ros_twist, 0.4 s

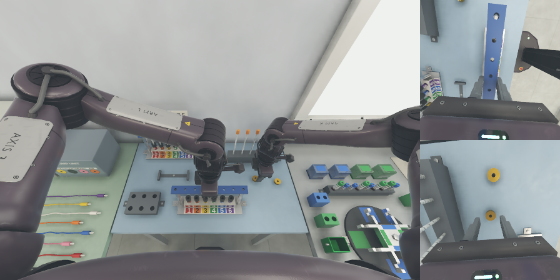R 468 -215 905, 0 0 -100, -100 0 0, 44. L 356 0 1010, 0 0 -100, -100 0 0, 27. Base. Head 0 52. Camera 132 -2 1585, 61 0 -79, 0 -100 0

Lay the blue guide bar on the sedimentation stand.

right_twist: {linear: {x: 0.000, y: 0.000, z: 0.000}, angular: {x: 0.00, y: 0.00, z: 0.00}}
right_gripper: {position: 0.044}
left_twist: {linear: {x: 0.000, y: 0.000, z: -0.007}, angular: {x: 0.00, y: 0.00, z: 0.00}}
left_gripper: {position: 0.020}
cmd_vel: {linear: {x: 0.000, y: 0.000}, angular: {z: 0.000}}
head: {pan: 0.00, tilt: 0.00}
